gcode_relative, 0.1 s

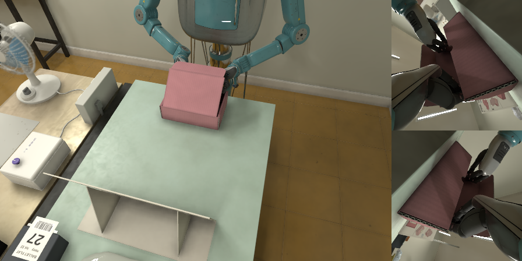R 441 -95 108, 96 -29 1, 27 91 30, 0, tips 16 39 124, 21 51 124, 5 55 125. L 441 106 110, 96 28 1, -26 92 -30, 0, tips 14 -38 123, 20 -50 124, 5 -53 125. Base. Camera 1235 275 850, -60 -21 -78, -30 95 -3

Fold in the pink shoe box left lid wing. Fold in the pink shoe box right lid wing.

G4 P0
